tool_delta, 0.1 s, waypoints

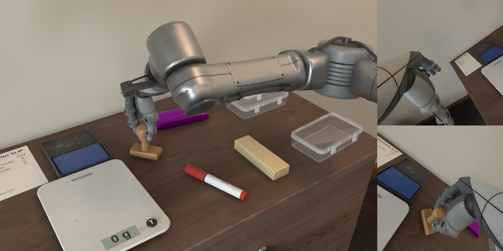R -95 454 676, 0 100 0, -54 0 84, 23, tips 15 30 134, 25 69 135, 6 69 135, -11 64 131. L -331 247 381, 0 100 0, 54 0 -84, 104, tips 9 10 133, 25 -112 135, 6 -113 135, -11 -113 131. Camera 518, -1 55 84, 100 1 0

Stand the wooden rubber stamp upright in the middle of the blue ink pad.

R504502478500500500485t501514496i499491498m500495498r500500500 L500500500500500500500
